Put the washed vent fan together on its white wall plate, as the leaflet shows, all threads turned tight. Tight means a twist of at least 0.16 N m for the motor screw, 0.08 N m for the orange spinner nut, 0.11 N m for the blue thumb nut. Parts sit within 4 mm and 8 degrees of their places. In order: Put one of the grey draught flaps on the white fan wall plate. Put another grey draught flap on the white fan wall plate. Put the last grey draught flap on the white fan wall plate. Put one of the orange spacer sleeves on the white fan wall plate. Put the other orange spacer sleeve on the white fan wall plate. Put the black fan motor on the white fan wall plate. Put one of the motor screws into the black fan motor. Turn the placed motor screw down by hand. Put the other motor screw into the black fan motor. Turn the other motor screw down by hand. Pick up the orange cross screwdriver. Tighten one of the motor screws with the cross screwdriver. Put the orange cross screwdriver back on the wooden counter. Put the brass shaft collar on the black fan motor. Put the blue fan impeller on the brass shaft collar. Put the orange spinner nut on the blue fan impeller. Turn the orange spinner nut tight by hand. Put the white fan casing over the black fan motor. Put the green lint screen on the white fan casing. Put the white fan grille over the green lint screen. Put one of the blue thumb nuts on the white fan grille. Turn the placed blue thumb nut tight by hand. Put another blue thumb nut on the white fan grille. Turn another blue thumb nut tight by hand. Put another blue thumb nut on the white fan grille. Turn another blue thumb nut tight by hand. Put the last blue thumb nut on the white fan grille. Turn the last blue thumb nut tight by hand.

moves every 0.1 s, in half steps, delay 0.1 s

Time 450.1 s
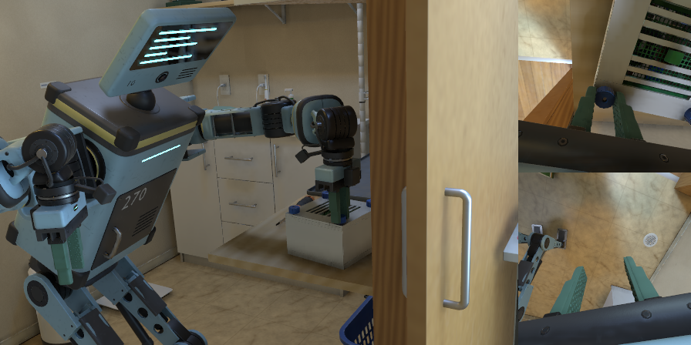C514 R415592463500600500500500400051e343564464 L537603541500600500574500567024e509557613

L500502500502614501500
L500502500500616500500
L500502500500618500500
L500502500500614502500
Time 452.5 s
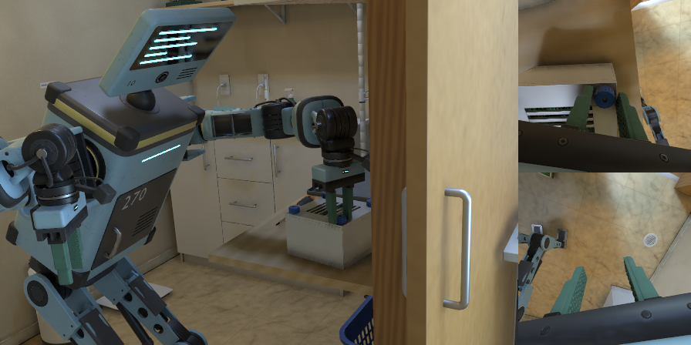C514 R415592463500600500500500400051e343564464 L537604541500600500417500444032e509558612

L500500500500388500500
L500500500500384500500
L500500500500386498500
L500500500500384498500
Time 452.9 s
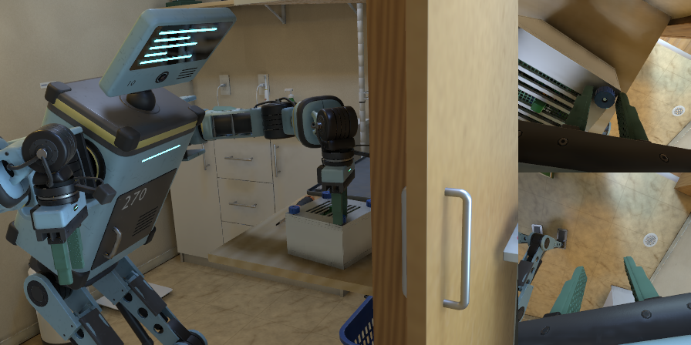C514 R415592463500600500500500400051e343564464 L537604541500600500472500404032e509558612

L500500500500384500500e499490502
L500500500500384500500
L500498500500384500500
L500500500500384500500
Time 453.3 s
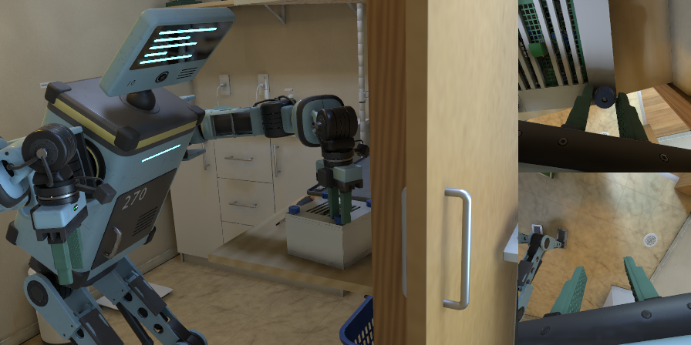C514 R415592463500600500500500400051e343564464 L537604540500600500564500423032e509556612

L500500500500384498500
L500502500500386498500
L500500500500384500500
L500500500500382500500
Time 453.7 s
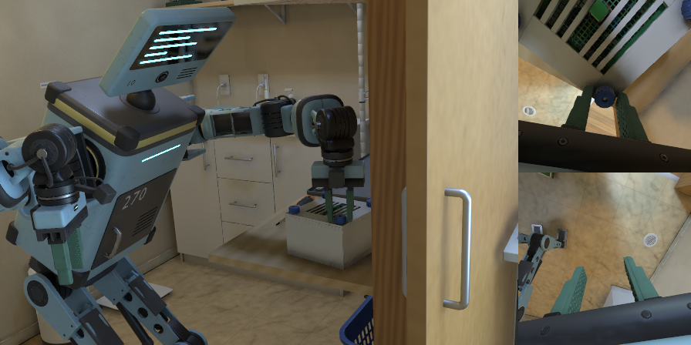C514 R415592463500600500500500400051e343564464 L537604540501600500599499486032e509556613

L500500500500384500500
L500500500500384498500
L500500500500384498500
L498500500500386500500
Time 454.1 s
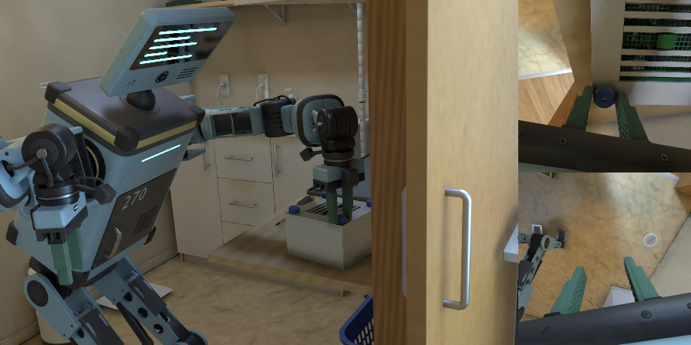C514 R415592463500600500500500400051e343564464 L537604541500600500567500574032e509556613

L500500500500384500500
L500500500500384498500
L500500500500384498500
L500500500500390500468
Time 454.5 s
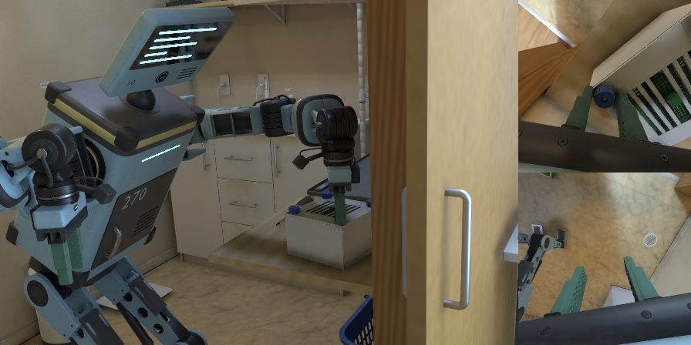C514 R415592463500600500500500400051e343564464 L537604540500600500489500599032e509556613

L502500500500426500500
L500500500500470500500
hold
L500500500500506500500
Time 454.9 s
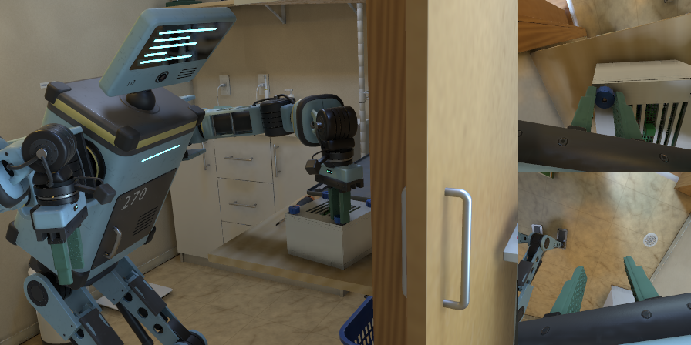C514 R415592463500600500500500400051e343564464 L537604540500600500448500585023e509556613

L500500500500544500500
L500500500500588500500
L500500500500610500500
L500500500500616500500
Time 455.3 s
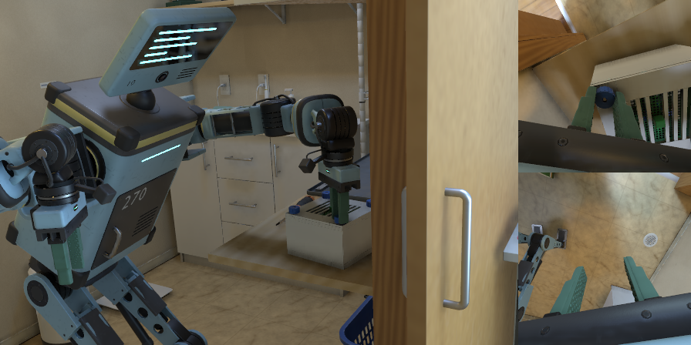C514 R415592463500600500500500400051e343564464 L537604540500600500477500597023e509556613

L500500500500616502500
L500500500500616502500
L500502500500614500500
L500502500500616500500
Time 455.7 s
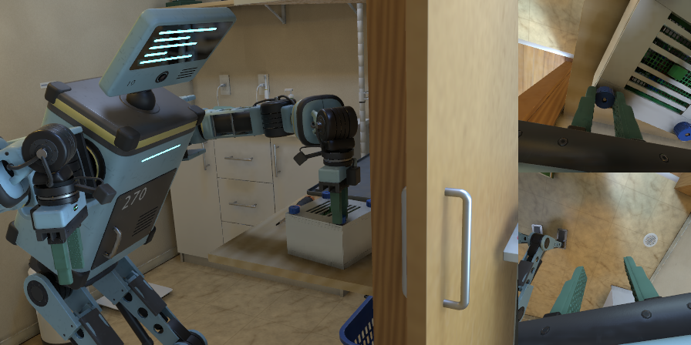C514 R415592463500600500500500400051e343564464 L537604541500600500566500575023e509556613

L500502500500618500500
L500500500500616500500
L500500500500616502500
L500502500502616501500
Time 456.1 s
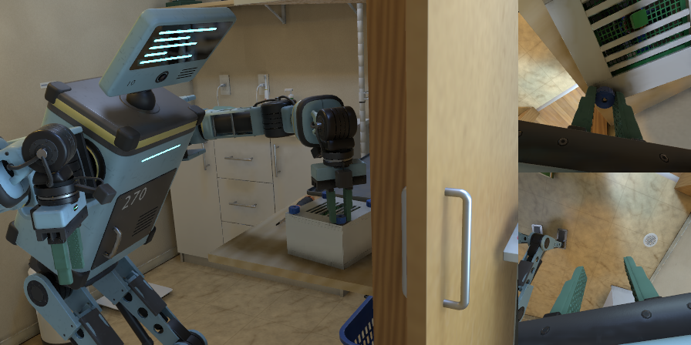C514 R415592463500600500500500400051e343564464 L537604541500600500600500498023e509557613

L500502500500616500500
L500502500500616500500
L500502500500616502500
L500500500500616502500
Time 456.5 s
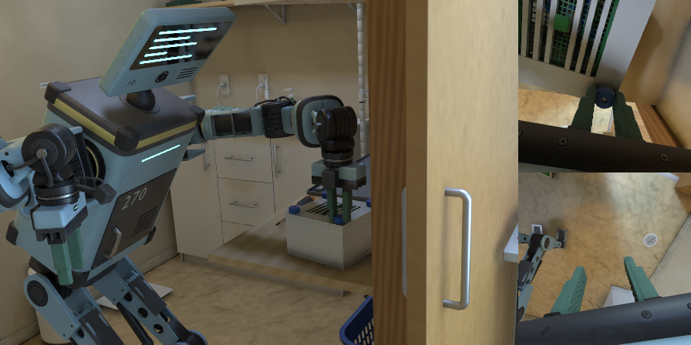C514 R415592463500600500500500400051e343564464 L537604541501600500564499424023e509557613

L500500500500616502500
L500500500500616502500
L500500500502616501500
L500500500502616500500
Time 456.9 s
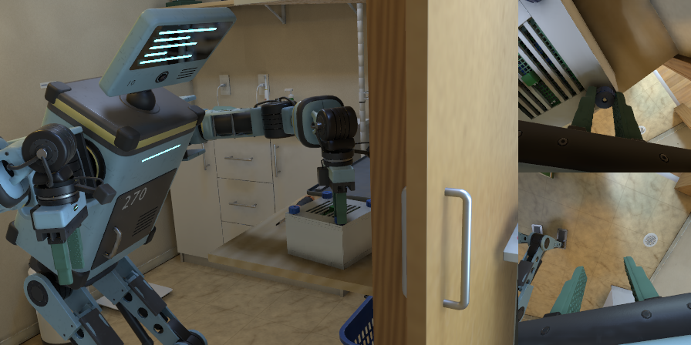C514 R415592463500600500500500400051e343564464 L537604541500600499495499400023e510557613

L500500500500616500500
L500500500500610500500
L500500500500574500500
L500500500502530500500
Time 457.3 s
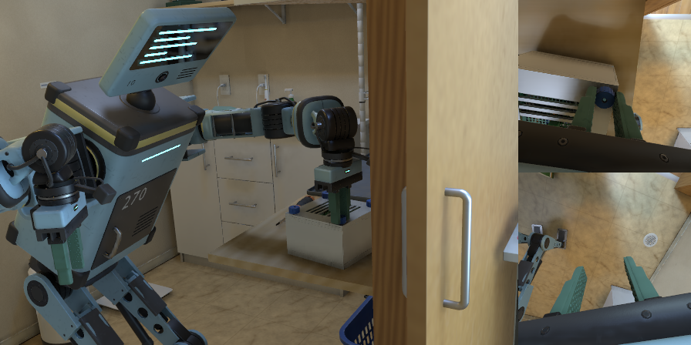C514 R415592463500600500500500400051e343564464 L537604540500600499422500437023e510558613

hold
L500500500500500500500
hold
L500500500500498500510
L500500500500498500509
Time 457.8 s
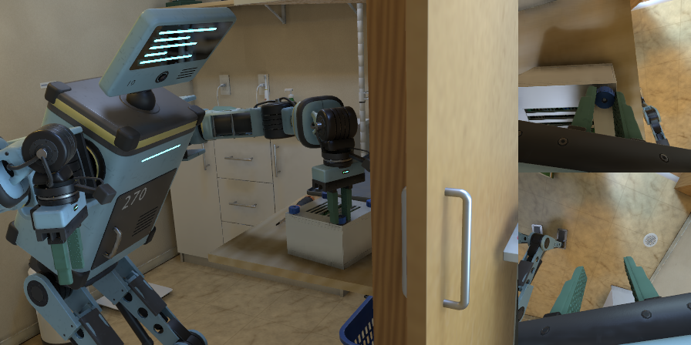C514 R415592463500600500500500400051e343564464 L537604540500600500414500448023e509558612

L500500500500500500500
hold
L500500500500496500500
L500500500500458500500
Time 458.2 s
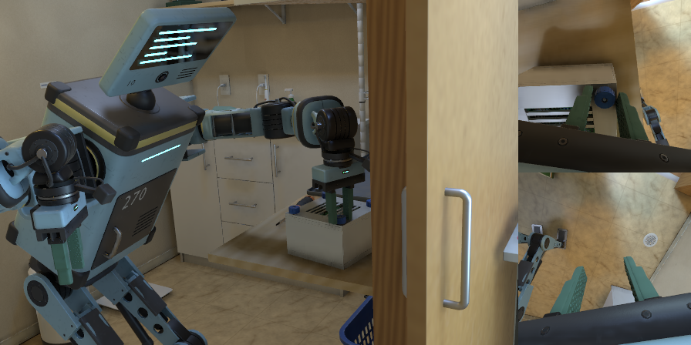C514 R415592463500600500500500400051e343564464 L537604540500600500415500447032e509558612

L500500500500412500500
L500500500500388500500
L500500500500386498500
L500500500500386498500
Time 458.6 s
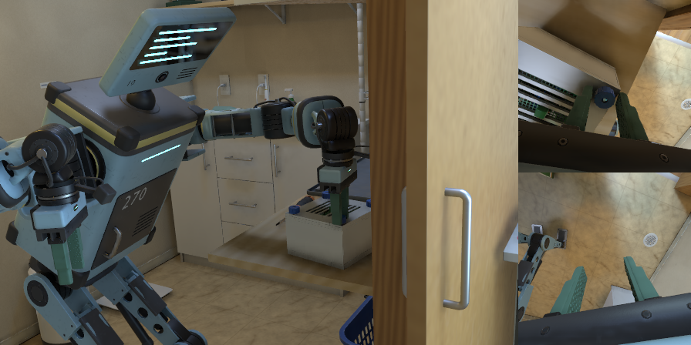C514 R415592463500600500500500400051e343564464 L537604541500600500463500407032e509558612

L500500500500384500500
L500500500500384500500
L500500500500384500500
L500500500500384498500
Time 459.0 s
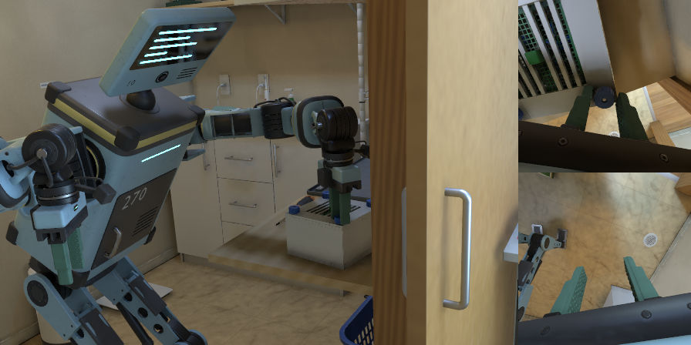C514 R415592463500600500500500400051e343564464 L537604540500600500545500411032e509558612

L500500500500382498500
L500500500500382498500
L500500500500384500500e499494502
L500500500500384500500
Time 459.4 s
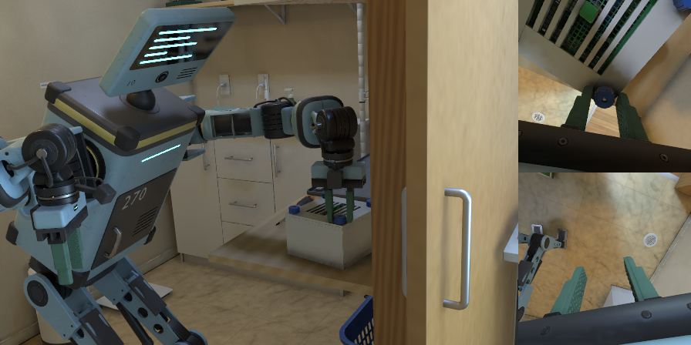C514 R415592463500600500500500400051e343564464 L537604541500600500599500486032e509557612

L500498500500384498500
L498500500500386498500
L500500500500384500500
L500500500500384500500
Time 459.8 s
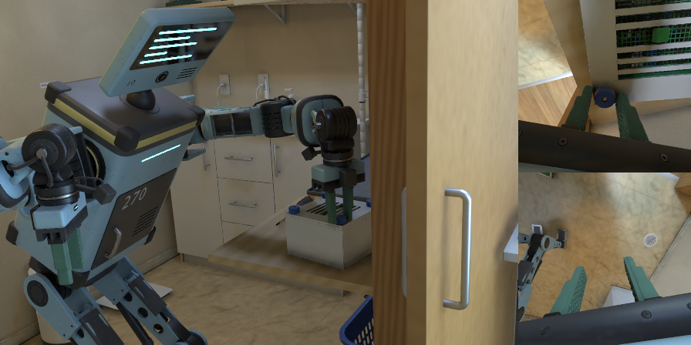C514 R415592463500600500500500400051e343564464 L537604540500600500582500558032e509556613

L500500500500384498500
L500500500500384498500
L500500500500384500500
L500500500500384500500
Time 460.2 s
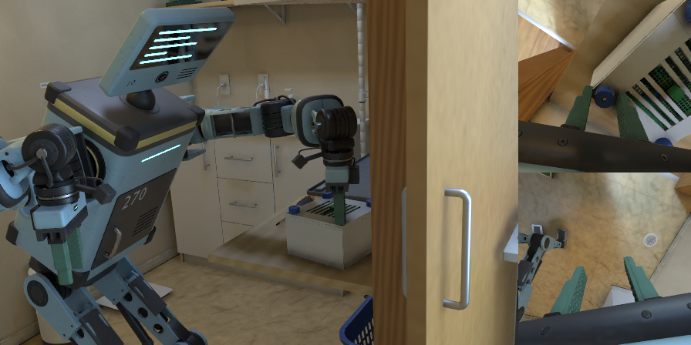C514 R415592463500600500500500400051e343564464 L537604541500600500510500600032e509556613

L500500500500390500468
L500500500500428500500
L500500500500472500500
hold
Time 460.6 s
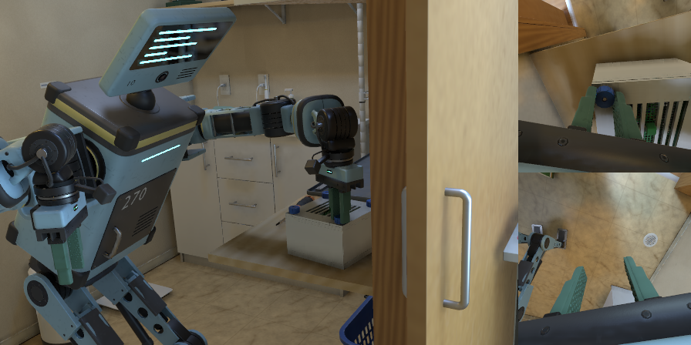C514 R415592463500600500500500400051e343564464 L537604541500600500448500586023e509556612

L500500500500506500500
L500502500500544500500
L500502500500588500500
L500502500500612500500
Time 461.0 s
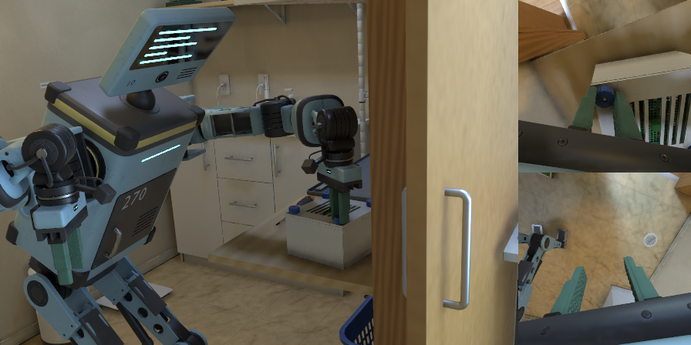C514 R415592463500600500500500400051e343564464 L537604541500600500468500595023e509556612

L500502500500616500500
L500502500500616502500
L500502500500616502500
L500502500500616500500
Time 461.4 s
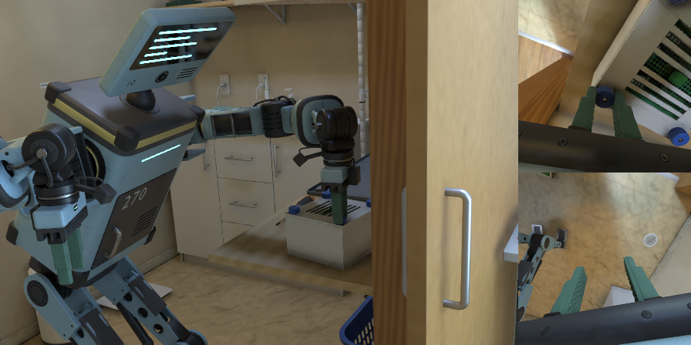C514 R415592463500600500500500400051e343564464 L537604540500600500550500587023e509557612

L500502500500618500500
L500502500500616502500
L500502500500618502500
L500502500500616502500
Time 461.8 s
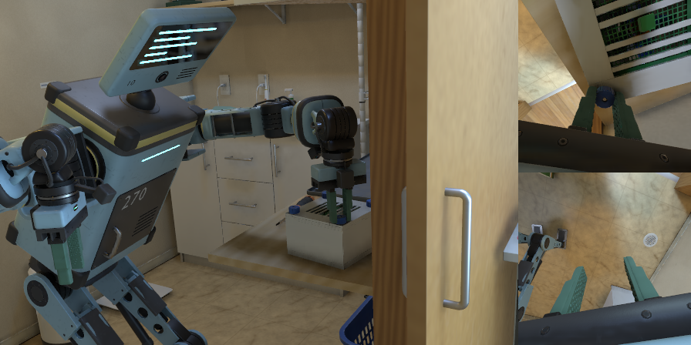C514 R415592463500600500500500400051e343564464 L537604540500600500598500518022e509557612

L500502500500618502500
L500502500500618502500
L500502500500616502500
L500502500500616502500
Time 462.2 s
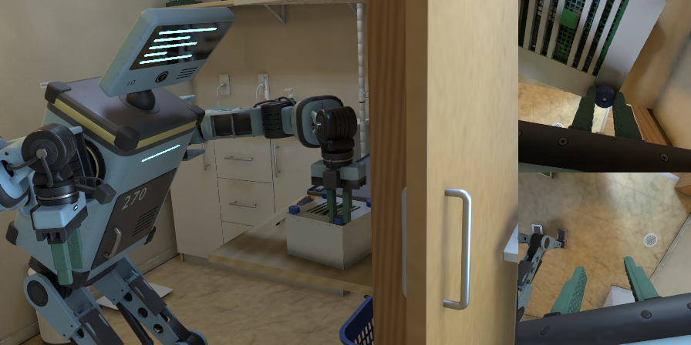C514 R415592463500600500500500400051e343564464 L537604540501600500570500429022e509557612

L500502500500616502500
L500504500500618502500
L500504500500614502500
L500504500502602501500
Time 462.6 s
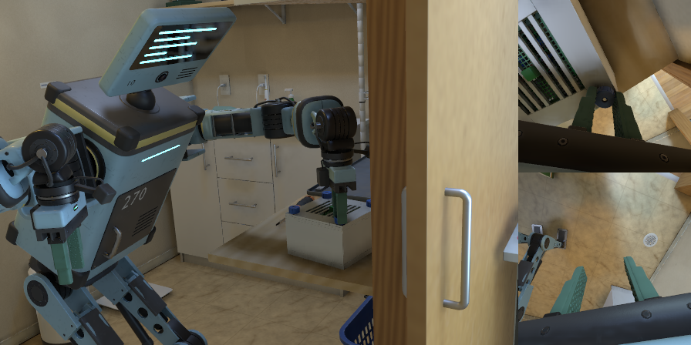C514 R415592463500600500500500400051e343564464 L537604541501600499493499400022e510558613

L500504500502590501500
L500504500502572501500
L500504500502556501500
L500504500500534500500
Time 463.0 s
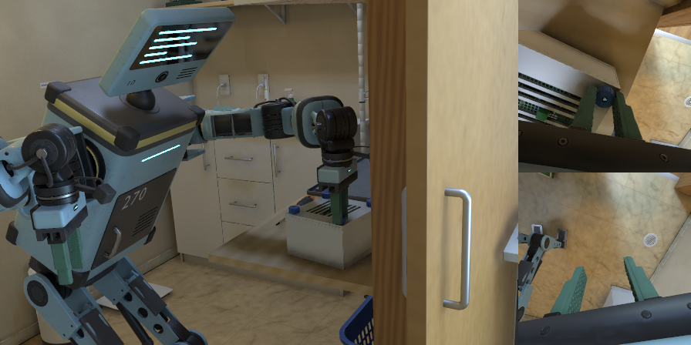C514 R415592463500600500500500400051e343564464 L537604541500600500445500416022e509558613

L500504500500514500500
hold
hold
L500504500500524500500
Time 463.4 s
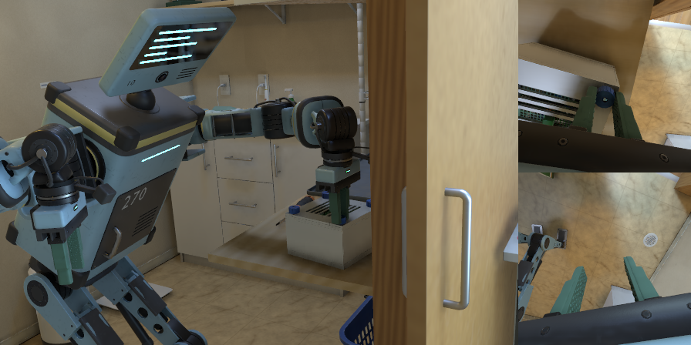C514 R415592463500600500500500400051e343564464 L537604541500600500437500423022e510558613

L500504500500542500500
L500504500500534500500
hold
hold
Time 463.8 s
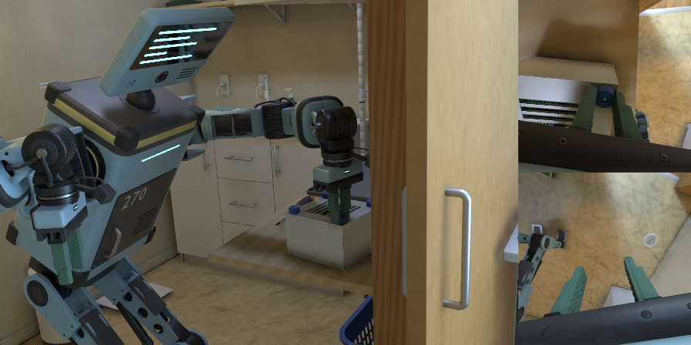C514 R415592463500600500500500400051e343564464 L537604541500600499422500437022e510558613

hold
L500504500502502500510
hold
hold
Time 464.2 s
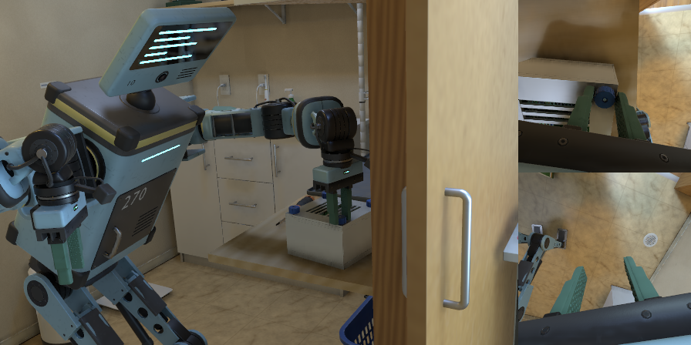C514 R415592463500600500500500400051e343564464 L537604541501600500422501438032e509558612

hold
L500498500500476500500
L500496500498434500500
L500496500498404500500
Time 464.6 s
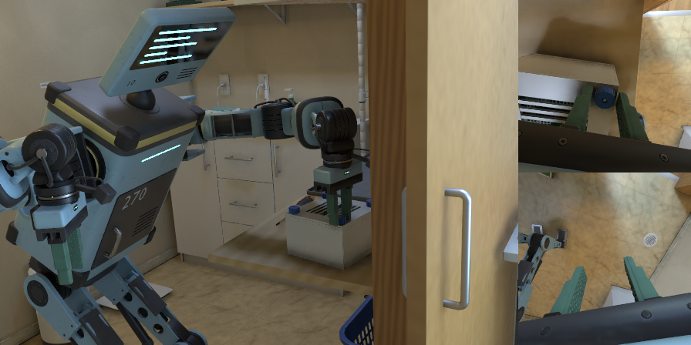C514 R415592463500600500500500400051e343564464 L537604541500600500437500422032e509558613

L500498500500394500500
L500500500500394500500
L500500500500396498500
L500500500500396498500
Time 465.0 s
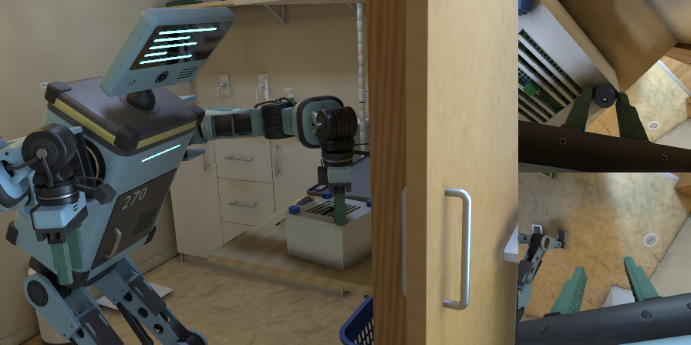C514 R415592463500600500500500400051e343564464 L537604541500600500510500401032e510558613

L500500500500394500500
L500500500500416500468
L500500500500458500500
hold
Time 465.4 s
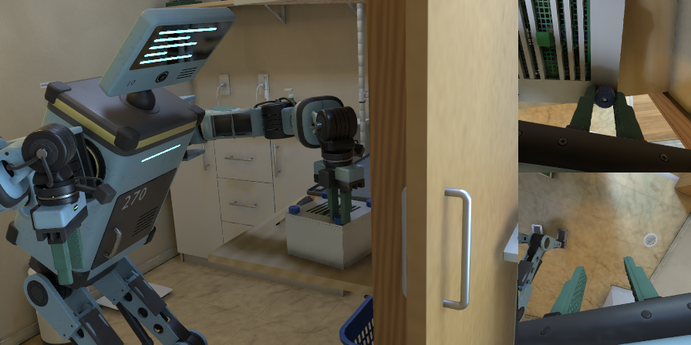C514 R415592463500600500500500400051e343564464 L537604540500600500562500422023e509558612

L500500500
hold
L500502500
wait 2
L500502500500524500500
L500502500500544500500
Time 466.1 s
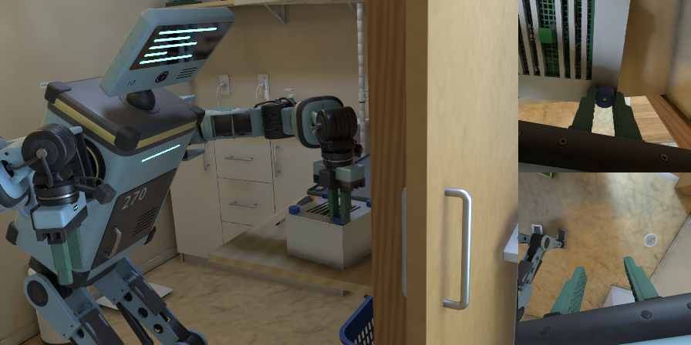C514 R415592463500600500500500400051e343564464 L537604540500600500562500421022e509558612

L500502500500536500500
hold
hold
L500502500500504500510
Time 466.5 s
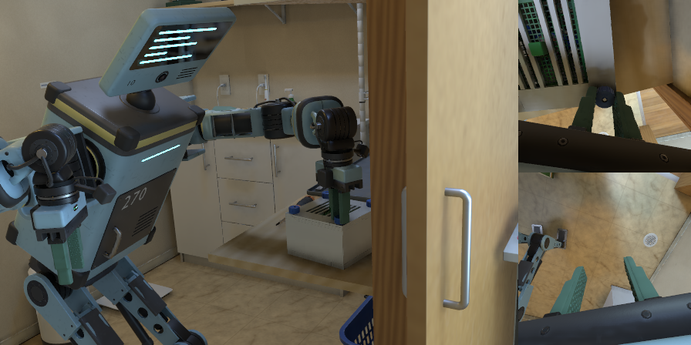C514 R415592463500600500500500400051e343564464 L537604541500600500546500411022e509558613

hold
hold
hold
hold
hold
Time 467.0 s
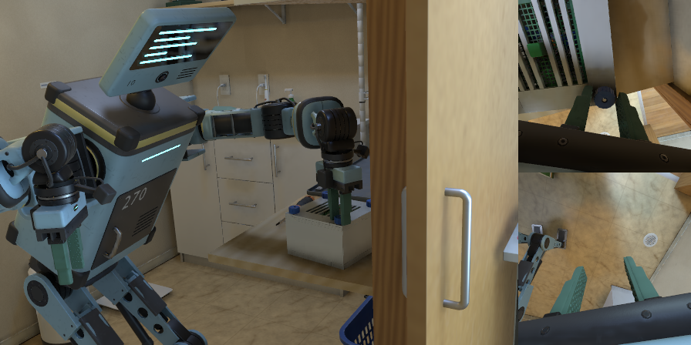C514 R415592463500600500500500400051e343564464 L537604540500600500545500411032e510558613

L500484500
L497468505500500500540
L477452524500506500540e513470536
L455444549500516502540e525466566
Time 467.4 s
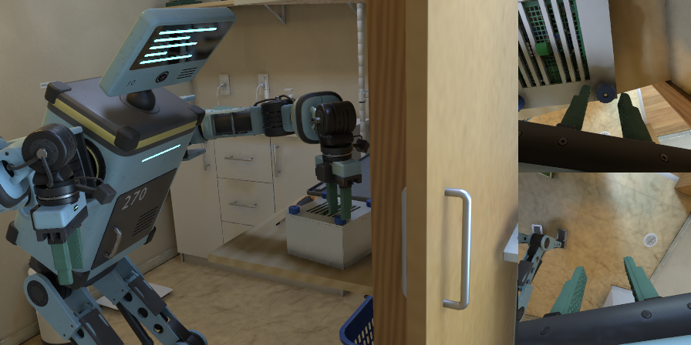C514 R415592463500600500500500400051e343564464 L536600541501600500544500410045e509556613

L437444570500528502538
L426448581500538502500
L422456584500540502500
L426458581500538502500e510464586
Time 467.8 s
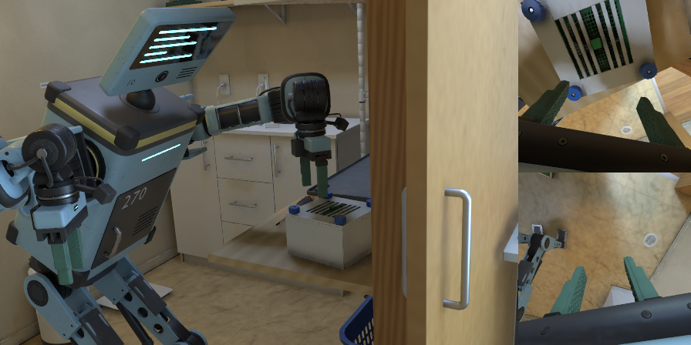C514 R415592463500600500500500400051e343564464 L522588556501600499523499403090e515550630

L437466570500530502500e501458570
L452474554502520501500e500476548
L473488530
L490496509
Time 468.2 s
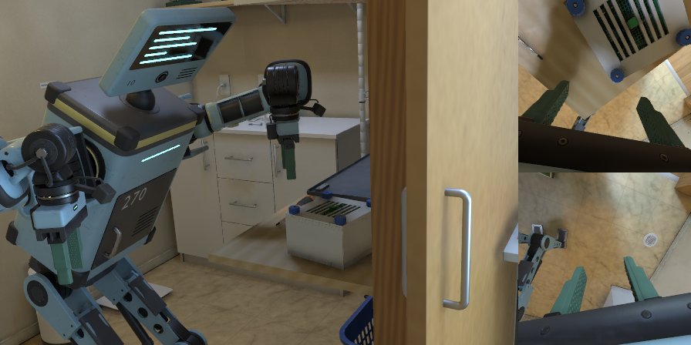C514 R415592463500600500500500400051e343564464 L510582570501600500504500400090e516544645

L498502500
hold
hold
hold
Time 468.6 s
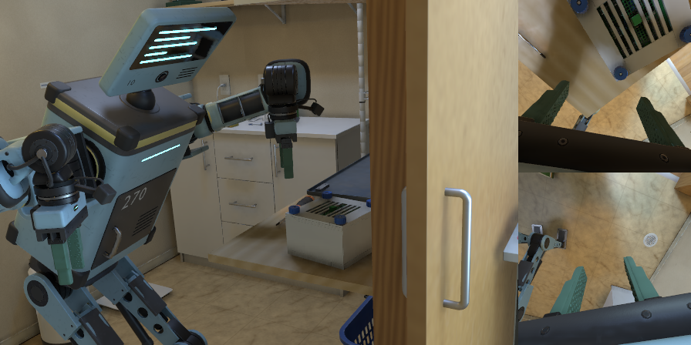C514 R415592463500600500500500400051e343564464 L510582570500600500504500400090e516544645

hold
hold
hold
hold
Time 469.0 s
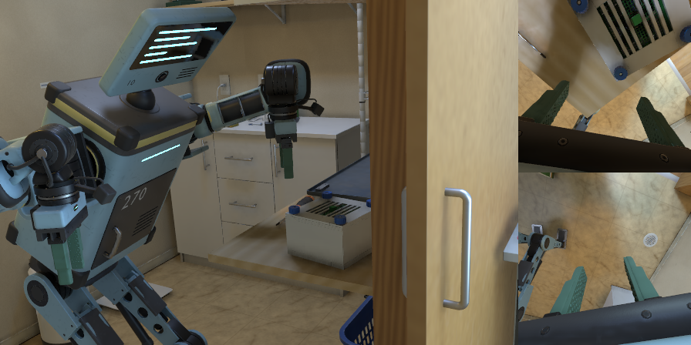C514 R415592463500600500500500400051e343564464 L510582570500600500504500400090e516544645

hold
hold
hold
hold
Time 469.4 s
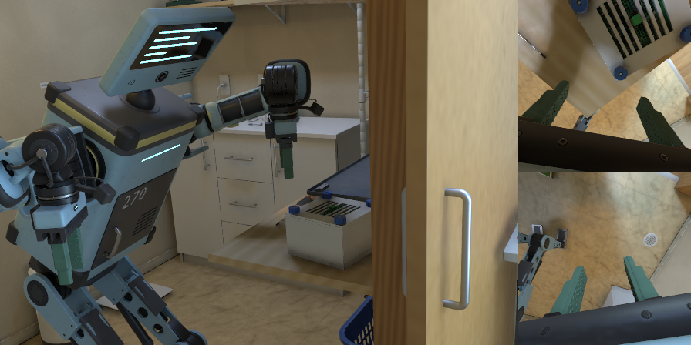C514 R415592463500600500500500400051e343564464 L510582570500600500504500400090e516544645

done
